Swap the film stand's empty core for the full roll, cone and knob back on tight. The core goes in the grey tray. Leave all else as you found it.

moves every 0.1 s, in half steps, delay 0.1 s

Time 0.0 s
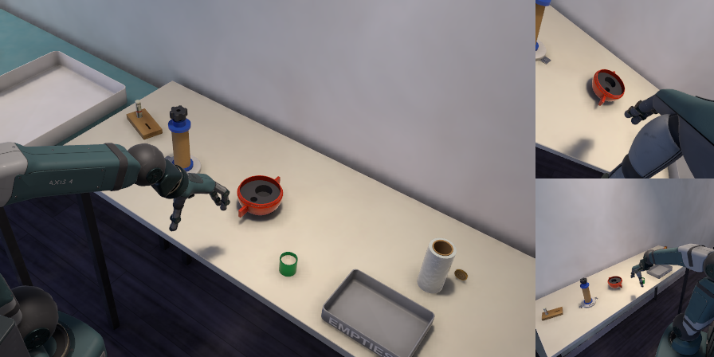C542 R471721468499600500579500562096t515488623i521606624m504606625e385643394

hold
Rm500498500
Ri498500500m500481499
Ri496500500m500456485
Ri495500500m501445462
Rm502458456
Ri498500500m502482468
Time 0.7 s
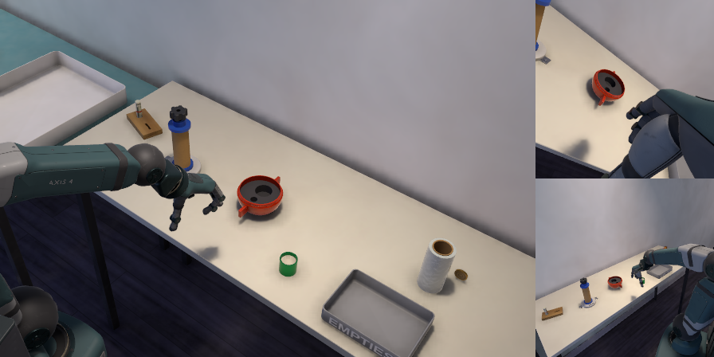C542 R471721468499600500579500562074t515488623i516605624m505548592e385643394

hold
Rm500499494
Rm500500496
R500496500
R500482500m500500498e500482500
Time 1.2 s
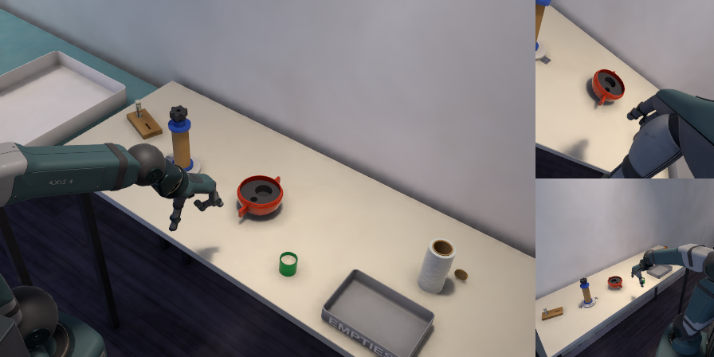C542 R471721468499600500579500562072t515488623i516605624m506544575e385643394

R500466500e500464500
R500454500e500456500
R500446500e496458499
R500450500e498458499
R500458500e500458500
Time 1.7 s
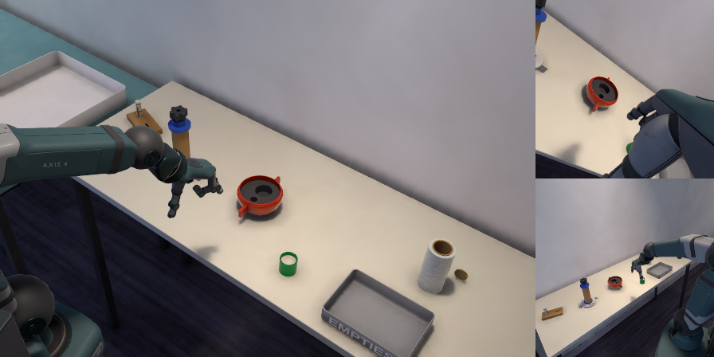C542 R471708468500600501579500562072t515488623i516605624m506544574e384632394

R500460500e500458500
R500458500e500458500
R500462500e502458501
R500474500e503458503
hold
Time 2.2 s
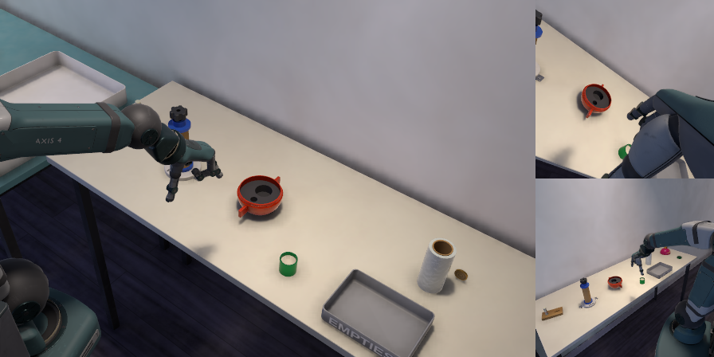C542 R471699468499600500579500562072t515488623i516605624m506544574e385621394

hold
hold
hold
hold
B500500499
B502500494
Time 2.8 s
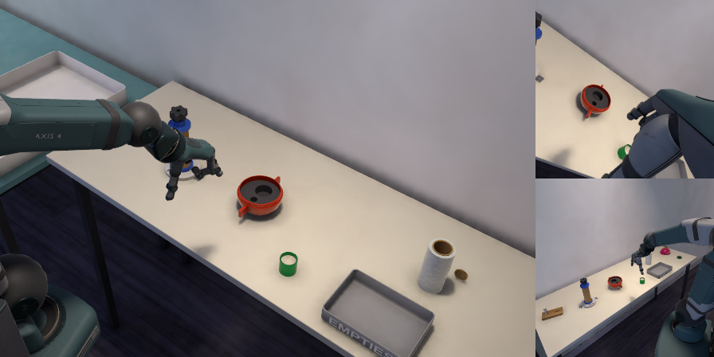C542 R471699468499600500579500562072t515488623i516605624m506544574e385620394

B505500484
B508500471
R502500501 B511500460
R503500499 B514499451
B517499443
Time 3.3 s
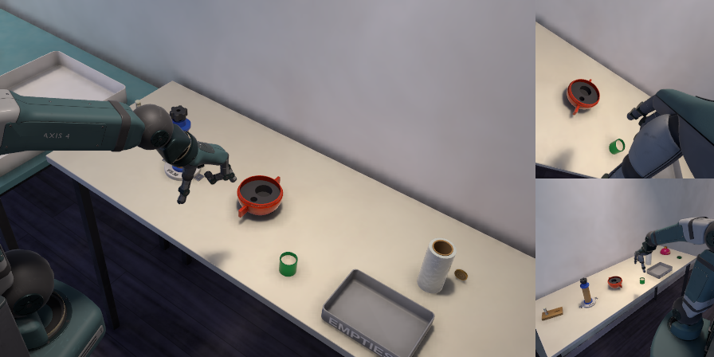C542 R481698463500600500585500552072t515488623i516605624m506544574e387620400

R502500501 B519499435
B520499429
B521498424
B522498422
B523498422
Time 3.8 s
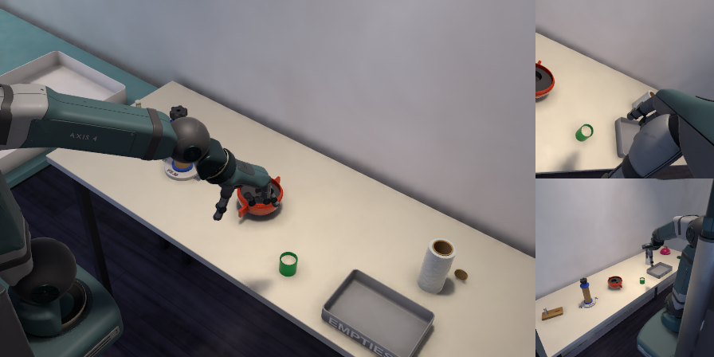C542 R504698445500600501597500525072t515488623i516605624m506544574e394620411

R501500498 B523498422
B522498423
B521498427
B520499433
B518499439
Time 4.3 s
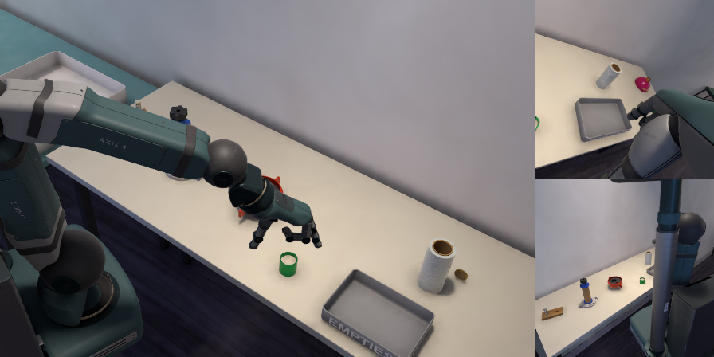C542 R519699425500600501600500500072t515488623i516605624m506544574e405620421

B515499446
B513499454
B510499465
R499500502 B507499476
B503499488
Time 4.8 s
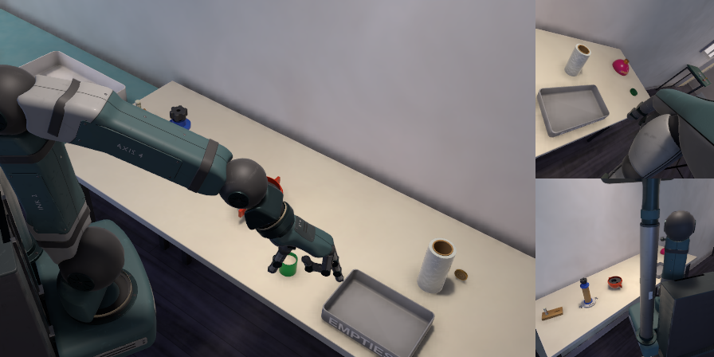C542 R525699411500600501599500484072t515488623i516605624m506544574e412620425

hold
R500498500
hold
hold
hold
R504500523500492500500t500505501i499495501 B500500500
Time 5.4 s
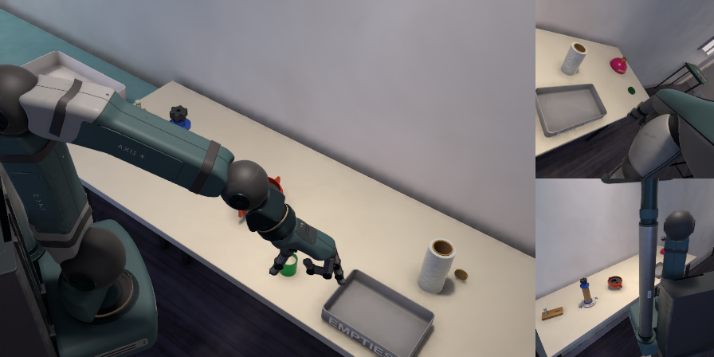C542 R525698411500600501599500484072t515488623i516605624m506544574e412620425

R510500551500484500500t500512501i499489501
R514500576500478500500t500513501i500487501
R513500595500472500500t500513500i500487500
R510498609500470500500t500512500i500488500
R505498615502468501500t500505500i500495500
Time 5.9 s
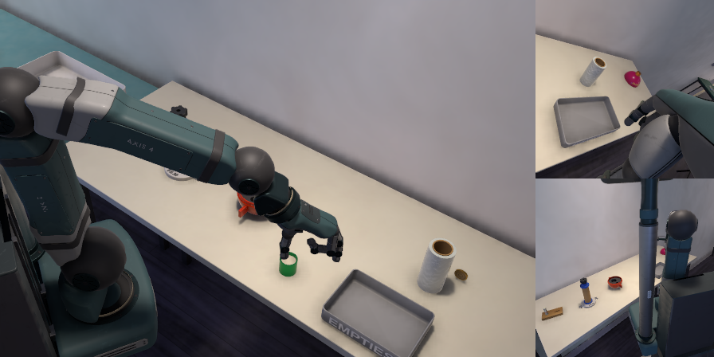C542 R528698431500600500600500505045t515505624i515587625m506544574e415620421

R498500617502468501500t500519499i501482499m500500498
R489500618503468499500t500506500i500494500m500500499
R480500619503468499500t501518498i502482498m500500498
R474498618502468501500t500494500i500507500m500500501
R470500617502468501500
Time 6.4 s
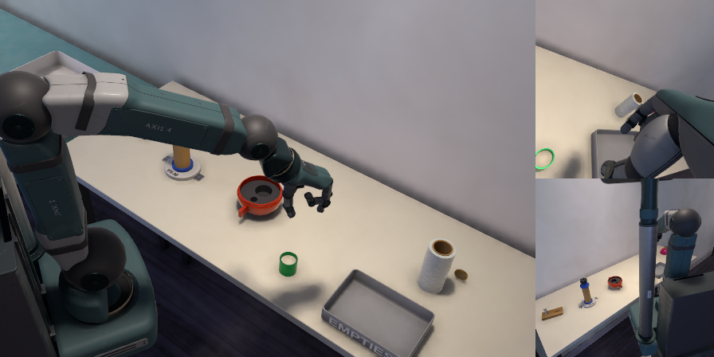C542 R525698457500600500595500531021t516521624i516571624m506544573e419619419

R464500615502468501500i499511501
R457500612502470501500
R451498612502470501500t500499500
R446498608503470499500
R439500603503470499500
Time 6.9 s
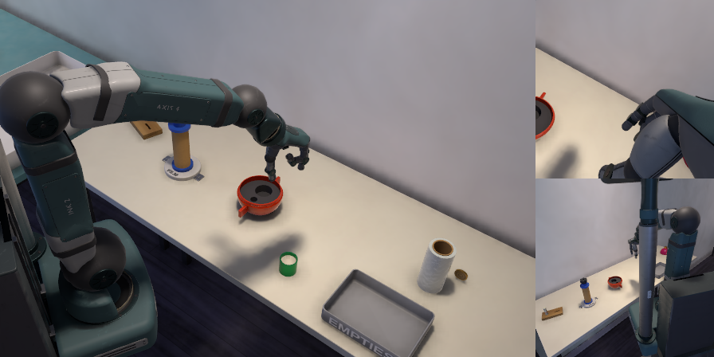C542 R514698488500600500581500559037t515511624i515582625m506544574e424619418

R431500600502470501500
R427500596502470501500
R420500591502470501500
R415498587502470501500
R413498582501472503500
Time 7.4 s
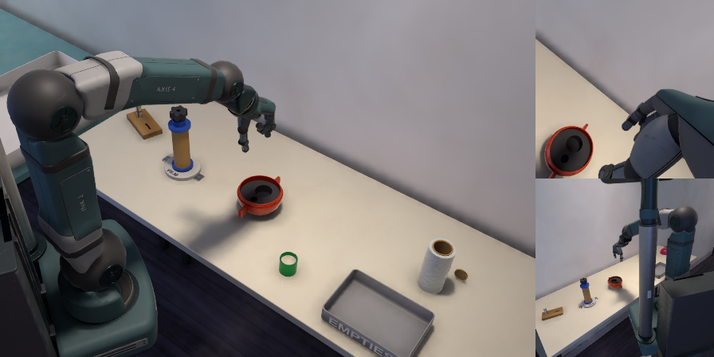C542 R495698511501600500562500579037t515511624i515582625m506544574e428619420

R412500580501472503500
R413500576502472501500
R418500569502474501500
R429500556502480501500
R442500544501484503500
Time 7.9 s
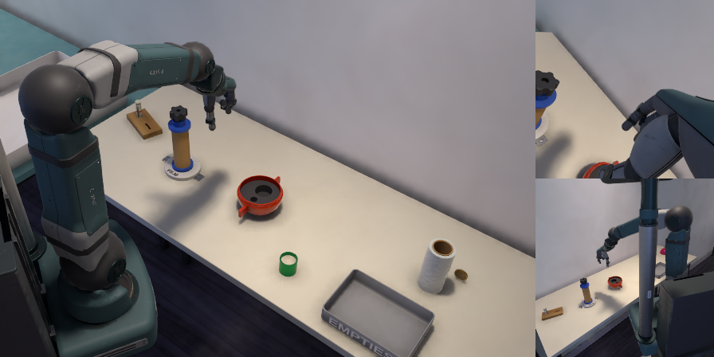C542 R477698527501600500544500590037t515511624i515582625m506544574e430619424

R464500527
hold
hold
R498500499500500500500
R497500503t500502500i500499500
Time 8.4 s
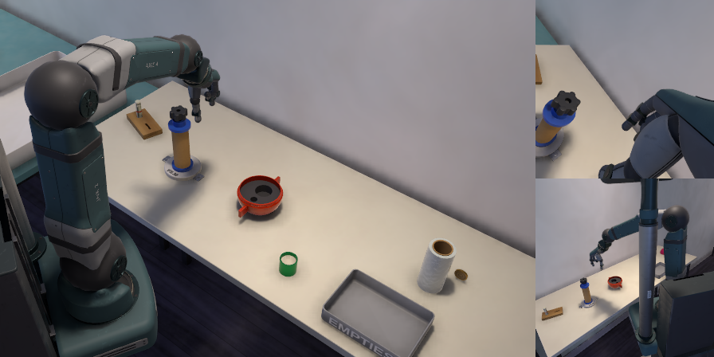C542 R471698532500600500539500592037t515511624i515582625m506544574e431619426

R489502511502504505500t500501500
R481506523507510509500
R477508527508512512500
R476508529508512512500
R474508529510512512500
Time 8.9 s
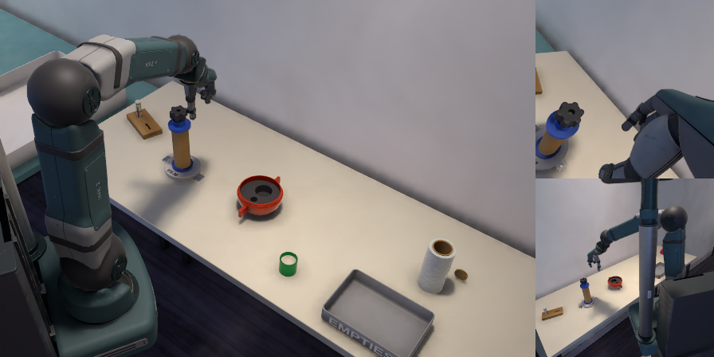C542 R467699537493600505545499589035t515512624i515582625m506544574e432619429

R472508528509512514500
R473508526508512514500
R471508525508512514500
R470506527509512514500
R471508525508512514500
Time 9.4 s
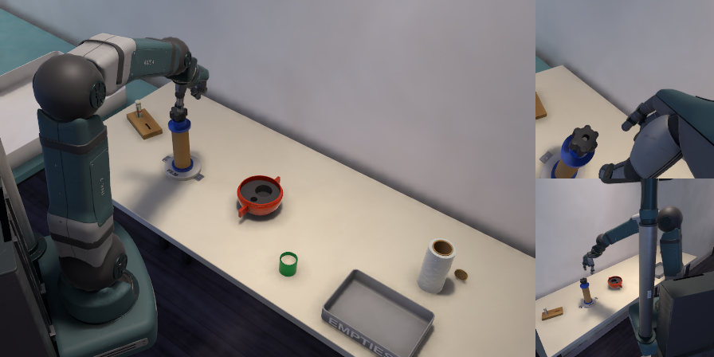C542 R459701544482597514555499583035t515512624i515582625m506544574e432619432

R471508525508510514500
R472508523508510514500
R482504514505506508500
hold
R498500499
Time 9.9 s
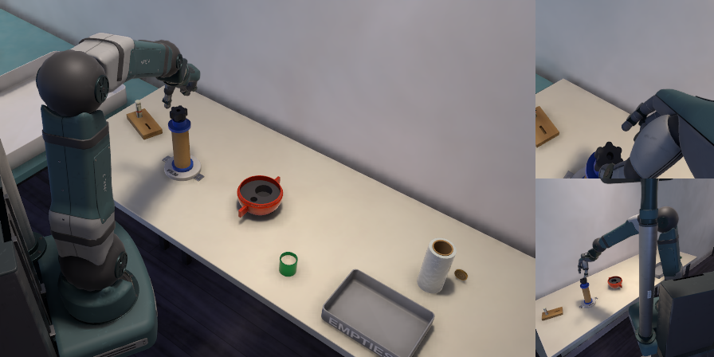C542 R453703550473594521562500579035t515512624i515582625m506544574e432620435

hold
hold
hold
R502514501499498497500
R501530503497496497500t500505500i500495500
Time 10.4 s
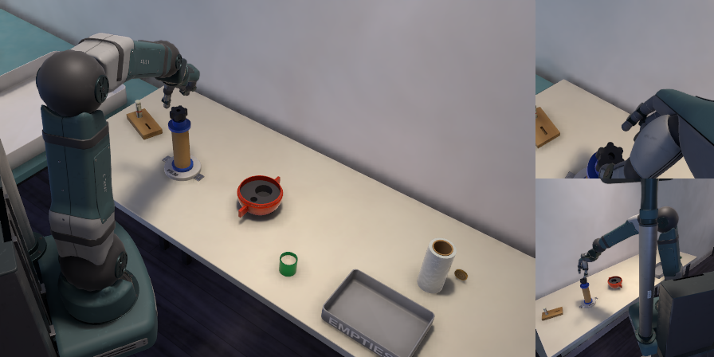C542 R453704550474594520561500579035t515512624i515582625m506544574e432620436

R501540503
R500540500499498497500t500501500i500499500
R500532500t500509499i500492499m500500499
R500524500t500499500i500499500m500500501
Rt500508499i500491499m500500499
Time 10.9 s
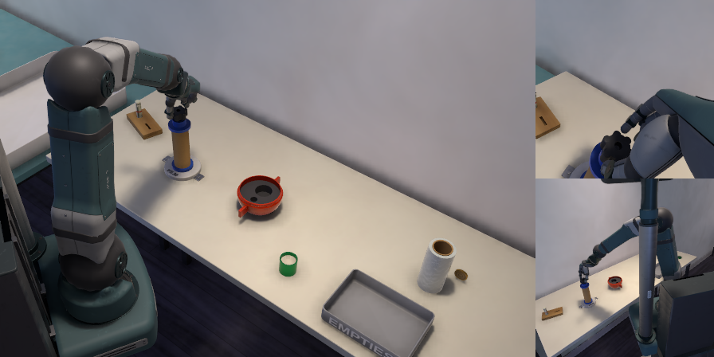C542 R453713550475595519559500581024t515520624i515574625m506544574e433621440

Rt500498500i500502500m500500501
R500500500
R500500500t500502501i500497501
R500500500500500500500i500496501
Ri500495500
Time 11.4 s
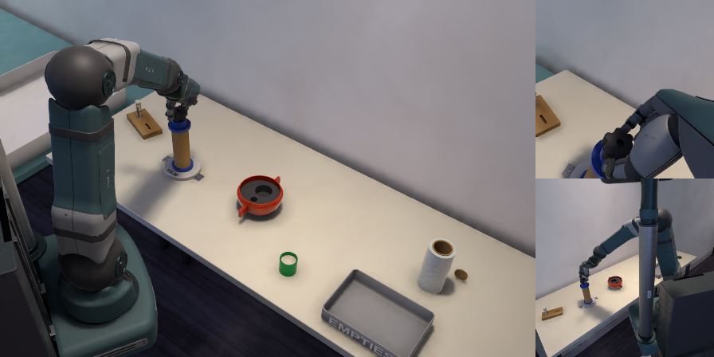C542 R453714550475595519559500580022t515521624i516572626m506544574e434621441

Rt500505500i500493500
Rt500506499i500492498m500500499
Rt501514497i502484496m500500497
Rt501520495i502480494
Rt501516496i502484496m500500497
R500498500497494497500t501514496i502486496m500500497
R499498502492482488500m500500497
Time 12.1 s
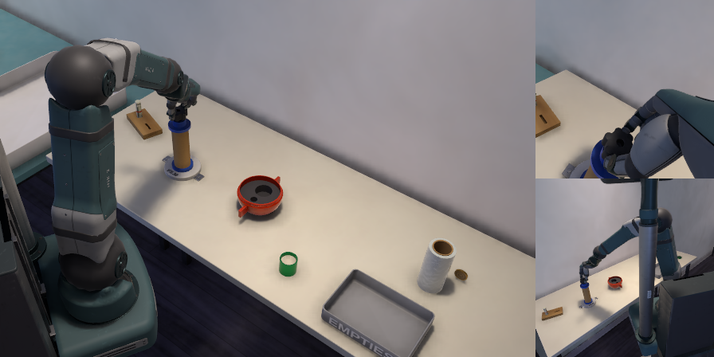C542 R453714550476595517558500581017t516524624i515568625m506544570e434621441

R497498503489474483500t500516496i502484495m500500497
R494498504488472480500t499520495i503481494m500500497
R494498504490470481500t498523493i504478493m500500497
R492496503491468479500t496527491i504475491m500500497
R490498503493468480500t496530490i505473490m500500497
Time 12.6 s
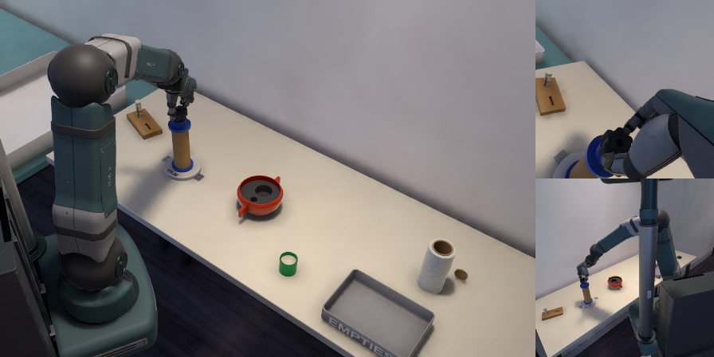C542 R453714550492600503533500594017t521524624i515567625m506544565e434621443

R490498503493468480500t496532488i506470487
R490498503495468481500t495532488m500501498
R490498503495468479500i506469487
R493498502498476484500
hold
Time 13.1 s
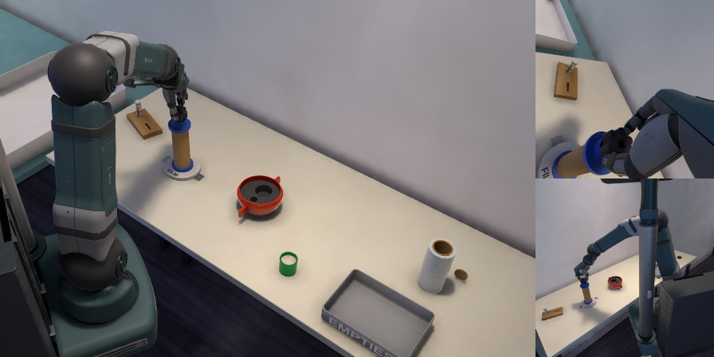C542 R452714550508600499509500600017t516524624i515567625m506545563e434622444

R498498499501496498500
hold
R500498500500500500500t500529490i505472489
Rt500521493i504479493m500501499
Rt499514497i503486497
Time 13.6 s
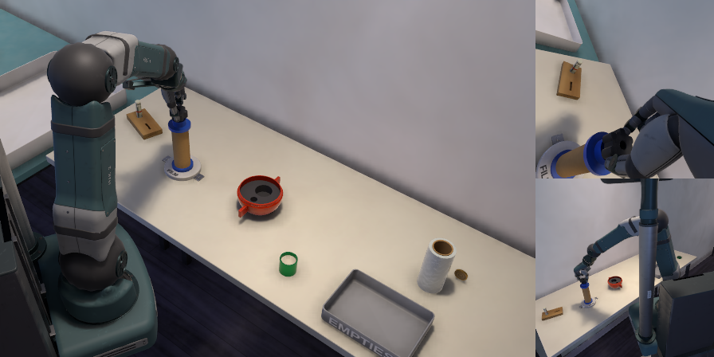C542 R452714550509600500508500600017t514524624i515567625m506545563e433622444

hold
R503496499i502487496
Rt501515496
hold
Rt502519495i502484495m500499501
Rt501515496i501486496
Rt500505499i500495499m500501500
Rt500499500i500501500m500501499
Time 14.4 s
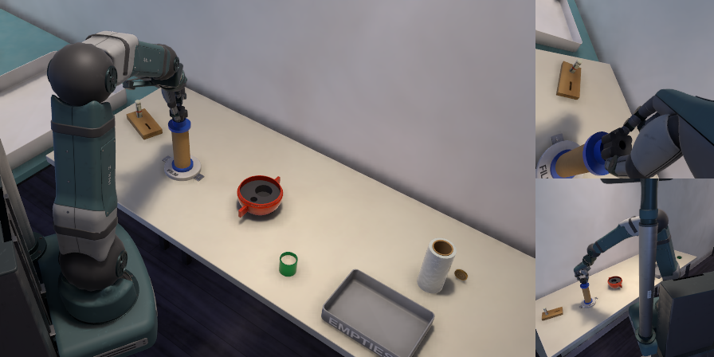C542 R452713551509600499508500600018t513523624i516568625m506545563e433622444

Rt500497500i500503500
Rt500495500i500505500
R500500500t501490500i500511500m500499505
Rt501492500i499510500
Rt501496500i499506500m500498508
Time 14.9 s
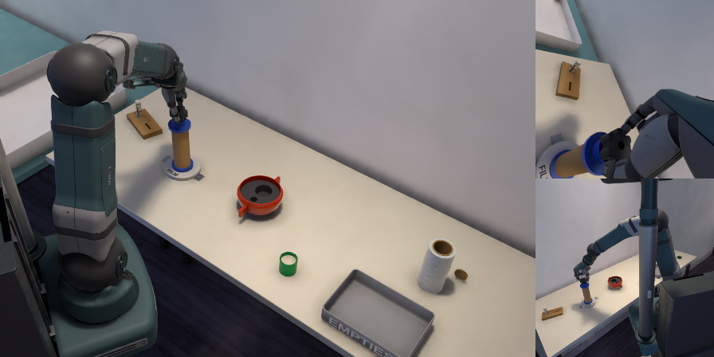C542 R452713551509600500508500600034t514513624i516579625m506545566e433621444

Rt501500500m500499508
hold
R502500501500502500500m500500504
R515498510500510504500
R530498522501518509500
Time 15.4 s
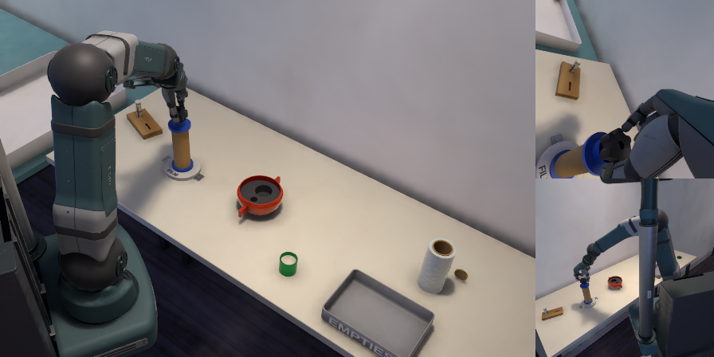C542 R454713552506600499513500599034t515513624i515580625m506544574e434622445

R539498532502522511500
R538500536503520510500
R518500541502510507500t501505500
R494500545501500503500t502508500
R470500538502494501500t506509500
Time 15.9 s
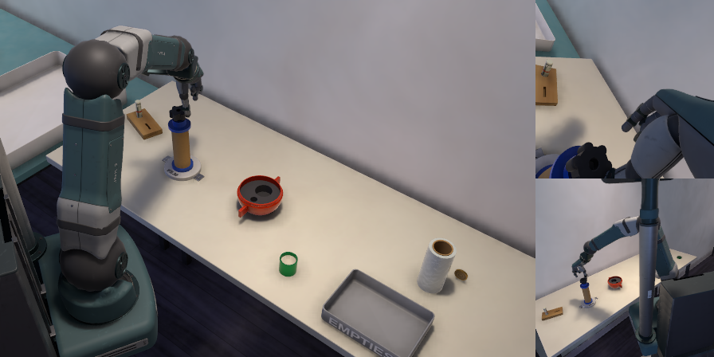C542 R459713561500600500523500597036t508511624i515580625m506544574e437625453

R453500521500492500500t509507500
R451500494500492500500t510502501
R459500473500492500500t508497501
R478500457t506495501
R495500451502502501500t503493501
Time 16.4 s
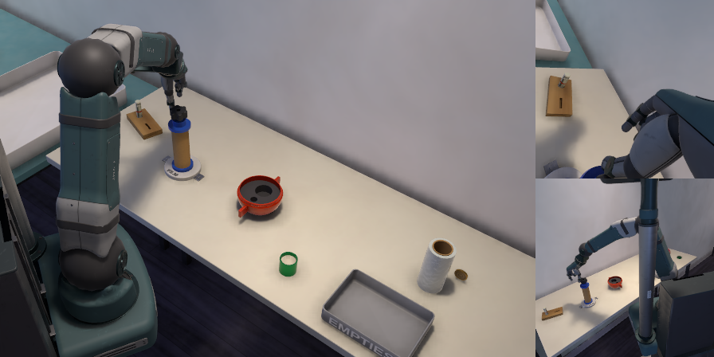C542 R449712559500600500516500599026t520520624i515580625m506544574e434624451

R518500458502506501500t499492500
R537500469500510500500t496493500
R548500493498510499500t495494500
R549500512498508499500t494497500
R535500531t494500500
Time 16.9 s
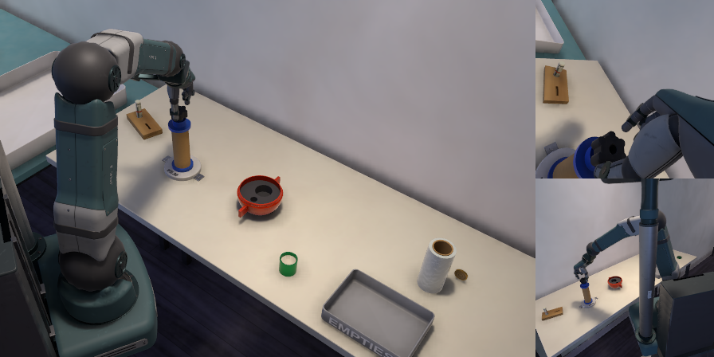C542 R457712554500600500524500597039t519508625i515580625m506544574e435623447

R517500545t495504500
R495498547502496501500t497507500
R473498541502494501500t502510500
R455500521502492501500t507510500
R448500501500490500500t510505501
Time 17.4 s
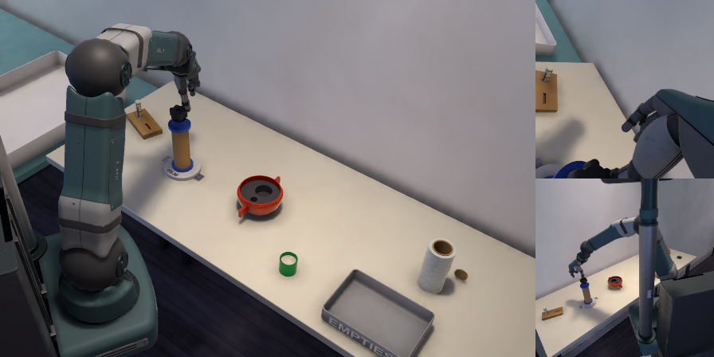C542 R454712564500600500519500598026t509521623i515580625m506544574e436625455

R455502476500492500500t511499501
R471502459t508494501
R493500450502502501500t505492501
R514500454500506500500t501491501
R534500468500508500500t497491500
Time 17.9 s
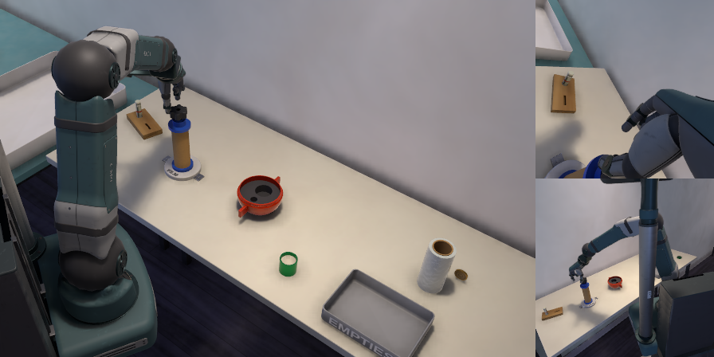C542 R450712555500600500519500598030t522517624i515580625m506544574e434622447

R546500486500510500500t495493500
R548500510500508500500t494495500
R540500528498506499500t493500500
R520500542
R498500549500496500500t497507500
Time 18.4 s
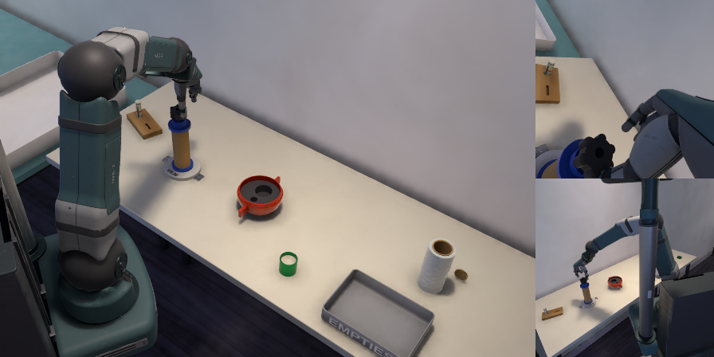C542 R460712558500600499525501597041t512506624i515580625m506544574e436624451

R473500541501492498500t501509500
R458500527502490501500t506509500
R448500501502492501500t510506501
R452500479502494501500t511500501
R468502460500496500500t509494501
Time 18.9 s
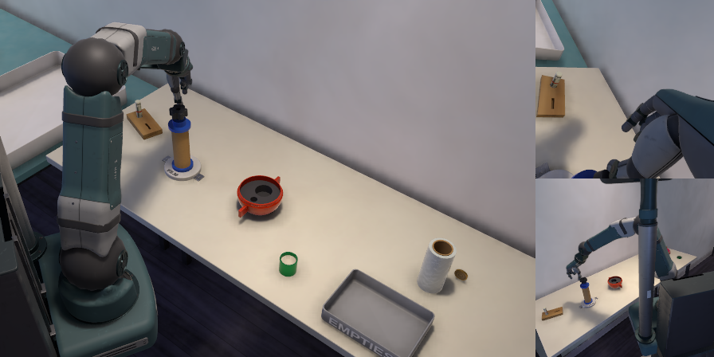C542 R450712562500600500517500598024t514522624i515580625m506544574e435624453

R489502451500500500500t505492501
R511500455500504500500t501490501
R531500463500508500500t497491501
R545500483500510500500t495493500
R547500505500510500500t494496500
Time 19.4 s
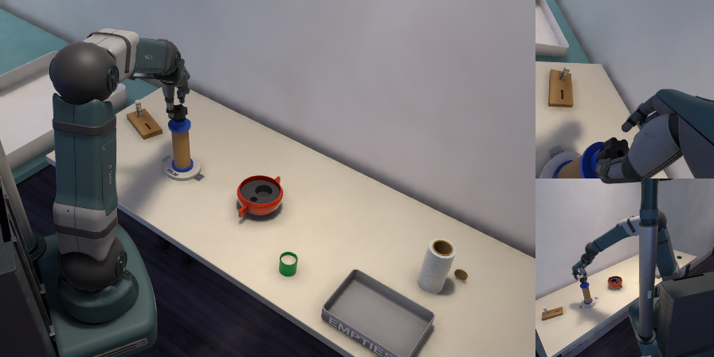C542 R454712553500600500522500598036t521511625i515580625m506544574e434622446

R539500526t493499499
R525500542t494503499
R501500548500498500500t497506500
R479500543500494500500t500509500
R460498527500492500500t505509501
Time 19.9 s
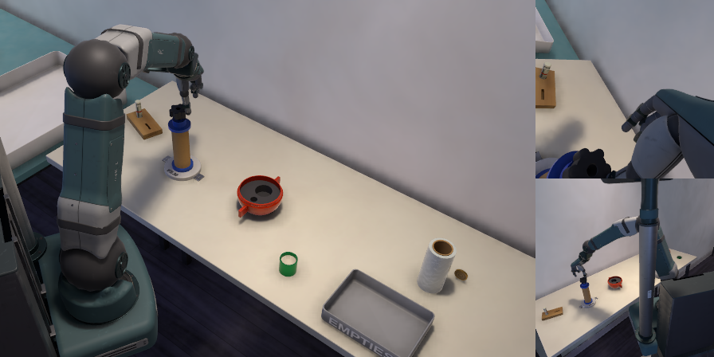C542 R457712563500600500521500598034t506513623i515580625m506544574e436625454

R448498508500490500500t509507501
R451500483500492500500t511501501
R465502463t510496501
R486502452t507492501
R508502452502504501500t502491501
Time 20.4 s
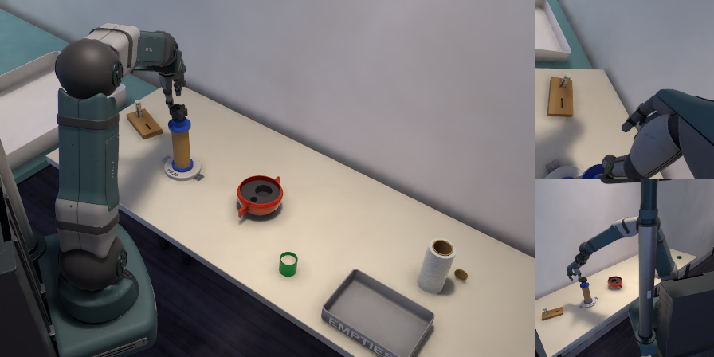C542 R449711558500600500517500599026t521521624i515580625m506544574e434623449

R530502462500508500500t498491500
R543500478500510500500t496493500
R546500503500510500500t494495500
R543500523t495498500
R525500540t496501500
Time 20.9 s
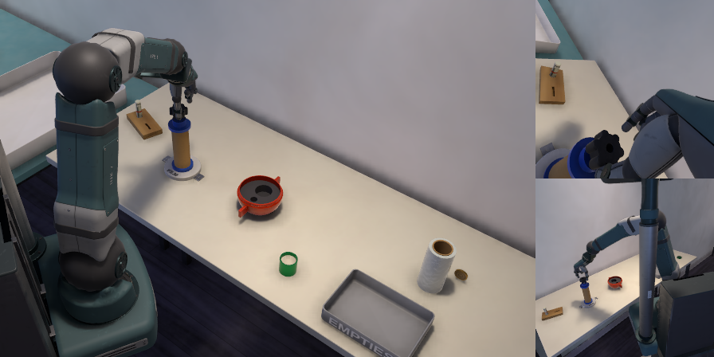C542 R458711555500600500524500597039t516508624i515580625m506544574e435623448

R509500544t498504500
R499500530t501506500
Rt504506500
R500500500t504505500
Rt504503500
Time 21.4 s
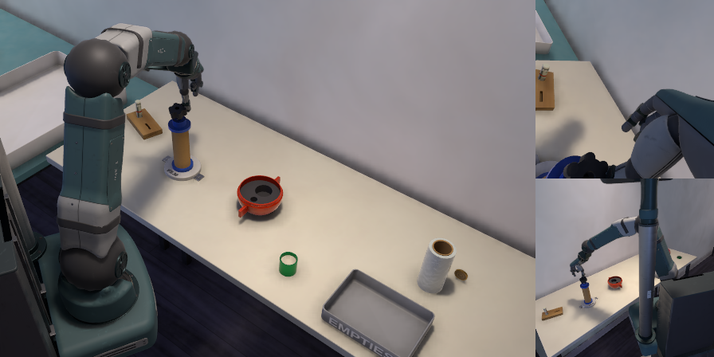C542 R459711561500600500524500597032t513514624i515580625m506544574e437625453

Rt504502500
R495500502500498500500t504501500
R478500513500494500500
R461502517500492500500t504498501
R451502505500492500500
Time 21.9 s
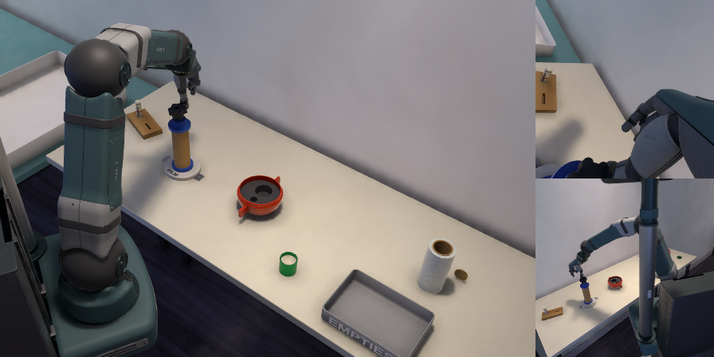C542 R455711564500600500520500598028t513519624i515580625m506544574e436625454

R453502482500492500500t505494501
R468500462
R488500454t501494500
R512500457500504500500t498496500
R527500468500508500500t497498500
